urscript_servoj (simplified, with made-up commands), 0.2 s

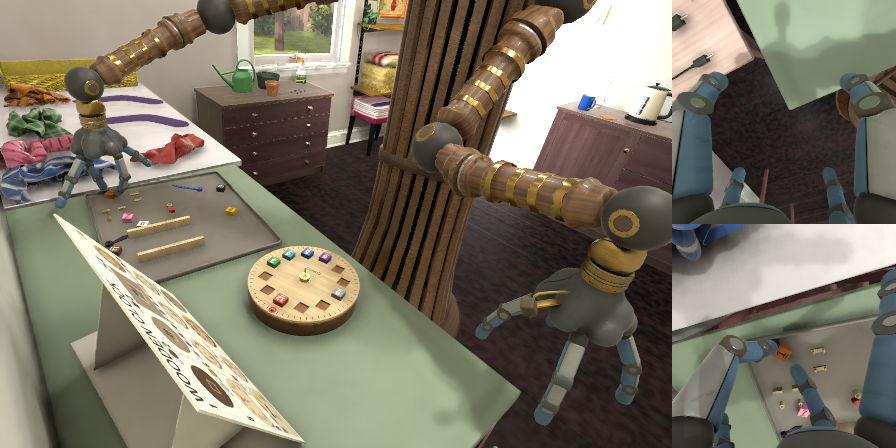R joints 69 73 -106 59 82 -68 -105, 644 -706 39, 0 0 -100, -16 99 0, 35, tips 0 -27 179, 146 0 157, 0 27 179, -146 0 157. L joints -30 45 78 98 -45 -104 33, 629 438 107, 0 0 -100, 0 -100 0, 195, tips 0 110 179, 110 0 179, 0 -110 179, -110 0 179. Torso joints 432. Base. Camera 1187 284 603, -76 -37 -54, -50 86 10
right: servoj([1.2124, 1.2689, -1.8451, 1.0375, 1.4377, -1.1862, -1.8343])
right: rq_move(210)
right: set_thumb([0.000, -0.027, 0.179])
right: set_index([0.146, 0.000, 0.157])
right: set_middle([0.000, 0.027, 0.179])
right: set_ring([-0.146, 0.000, 0.157])
left: servoj([-0.5269, 0.7814, 1.3599, 1.7114, -0.7880, -1.8176, 0.5774])
left: rq_move(0)
left: set_thumb([0.000, 0.110, 0.179])
left: set_index([0.110, 0.000, 0.179])
left: set_middle([0.000, -0.110, 0.179])
left: set_ring([-0.110, 0.000, 0.179])
set_torso([0.432])
set_base([0.000, 0.000, 0.0000])

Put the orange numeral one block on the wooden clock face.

right: servoj([1.2053, 1.2560, -1.8447, 1.0183, 1.4305, -1.1767, -1.8415])
right: rq_move(209)
